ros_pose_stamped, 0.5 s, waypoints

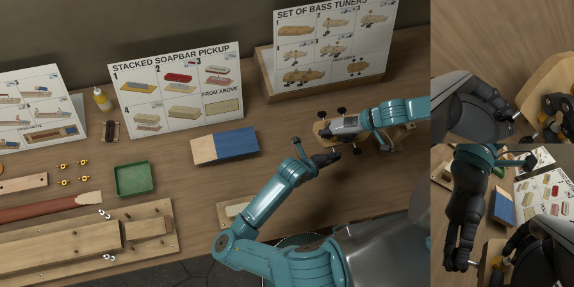R 421 -7 155, 0 1 -100, 37 93 1, 15, tips 17 26 106, 17 68 107, 6 44 74. L 372 -4 132, 18 -98 -7, -5 -8 100, 0, tips 16 -39 124, 25 -55 125, 6 -54 125. Base. Camera 55 451 1273, 36 -7 -93, -20 -98 0
right_pose: {position: {x: 0.4207, y: -0.0065, z: 0.1550}, orientation: {x: -0.188, y: -0.982, z: -0.005, w: 0.001}}
right_gripper: {position: 0.0149}
right_thumb: {thumb_x: 0.0170, thumb_y: 0.0259, thumb_z: 0.1059}
right_index: {index_x: 0.0173, index_y: 0.0679, index_z: 0.1075}
right_middle: {middle_x: 0.0064, middle_y: 0.0436, middle_z: 0.0739}
left_pose: {position: {x: 0.3725, y: -0.0038, z: 0.1319}, orientation: {x: 0.730, y: 0.042, z: 0.086, w: 0.677}}
left_gripper: {position: 0.0001}
left_thumb: {thumb_x: 0.0155, thumb_y: -0.0391, thumb_z: 0.1242}
left_index: {index_x: 0.0245, index_y: -0.0545, index_z: 0.1249}
left_middle: {middle_x: 0.0061, middle_y: -0.0537, middle_z: 0.1248}
base: {forward: 0.0000, left: 0.0000, turn_left: 0.000}

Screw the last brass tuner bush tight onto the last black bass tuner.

right_pose: {position: {x: 0.4214, y: -0.0036, z: 0.1555}, orientation: {x: 0.144, y: -0.989, z: -0.009, w: 0.003}}
right_gripper: {position: 0.0151}
right_index: {index_x: 0.0180, index_y: 0.0683, index_z: 0.1074}
right_middle: {middle_x: 0.0065, middle_y: 0.0435, middle_z: 0.0737}
left_pose: {position: {x: 0.3724, y: -0.0035, z: 0.1319}, orientation: {x: 0.730, y: 0.042, z: 0.087, w: 0.677}}
left_gripper: {position: 0.0004}
left_thumb: {thumb_x: 0.0160, thumb_y: -0.0521, thumb_z: 0.1197}
left_index: {index_x: 0.0218, index_y: -0.0446, index_z: 0.1206}
left_middle: {middle_x: 0.0058, middle_y: -0.0493, middle_z: 0.1228}
